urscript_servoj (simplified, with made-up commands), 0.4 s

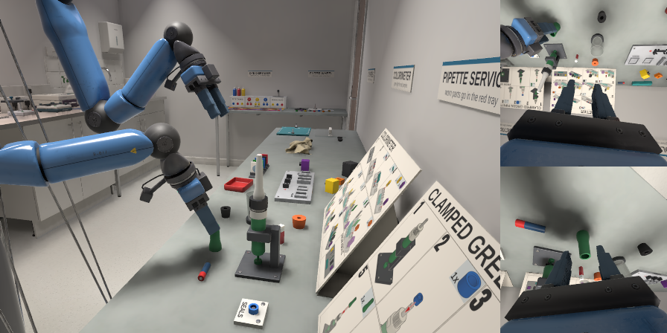R joints -20 -3 100 0 -72 1, 486 -68 74, 40 14 -91, -32 95 1, 48. L joints -11 10 129 11 -108 -14, 511 89 315, 45 -27 -85, 52 86 0, 34. Torso joints 776. Base. Camera 532 -776 414, 7 96 -28, 100 -7 0
right: servoj([-0.3511, -0.0534, 1.7453, -0.0023, -1.2562, 0.0245])
right: rq_move(124)
left: servoj([-0.1952, 0.1732, 2.2520, 0.1917, -1.8867, -0.2387])
left: rq_move(163)
set_torso([0.776])
set_base([0.000, 0.000, 0.0000])

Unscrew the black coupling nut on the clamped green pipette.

right: servoj([-0.2864, -0.0624, 1.8946, 0.0187, -1.4039, 0.5308])
left: servoj([-0.1951, 0.1735, 2.2509, 0.1915, -1.8863, -0.2388])
set_base([0.000, 0.000, 0.0002])
